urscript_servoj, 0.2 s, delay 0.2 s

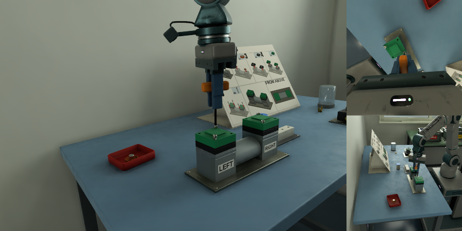R joints -15 9 17 107 -3 64 -36, 429 212 158, 0 -1 -100, 93 -36 0, 15. Torso joints 430. Base. Camera 44 563 275, 82 -51 -26, -55 -83 -6
servoj([-0.2556, 0.1582, 0.2998, 1.8697, -0.0567, 1.1256, -0.6306])
rq_move(220)
set_torso([0.430])
set_base([0.000, 0.000, 0.0000])

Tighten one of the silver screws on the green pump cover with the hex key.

servoj([-0.3369, 0.1546, 0.2096, 1.8731, -0.0393, 1.1230, 0.3101])
rq_move(255)
set_base([0.000, 0.000, 0.0001])
